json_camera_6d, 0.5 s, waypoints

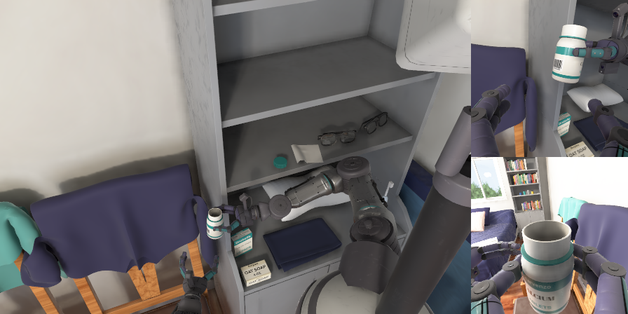R -53 167 894, -98 19 -9, -19 -62 76, 36, tips 0 -25 96, 8 22 96, -8 22 97. L -88 253 855, 9 -64 76, 100 3 -10, 70, tips 0 41 96, 8 -40 97, -8 -40 96. Camera 1798, -4 -77 -64
{"right": {"position": [-0.053, 0.167, 0.894], "rotation": [-0.094, -0.763, -0.639, -0.190, -0.617, 0.764], "gripper": 0.036, "thumb": [0.000, -0.025, 0.096], "index": [0.008, 0.022, 0.096], "middle": [-0.008, 0.022, 0.097]}, "left": {"position": [-0.088, 0.253, 0.855], "rotation": [-0.041, -0.768, -0.639, 0.995, 0.027, -0.096], "gripper": 0.070, "thumb": [0.000, 0.041, 0.096], "index": [0.008, -0.040, 0.097], "middle": [-0.008, -0.040, 0.096]}}

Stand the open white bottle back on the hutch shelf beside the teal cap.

{"right": {"position": [0.033, 0.091, 0.920], "rotation": [-0.088, -0.772, -0.630, 0.087, -0.636, 0.767], "gripper": 0.022, "thumb": [0.000, -0.009, 0.092], "index": [0.008, 0.008, 0.093], "middle": [-0.008, 0.008, 0.093]}, "left": {"position": [-0.092, 0.283, 0.820], "rotation": [-0.041, -0.768, -0.639, 0.995, 0.028, -0.096], "gripper": 0.070, "thumb": [0.000, 0.041, 0.096], "index": [0.008, -0.040, 0.097], "middle": [-0.008, -0.040, 0.096]}}
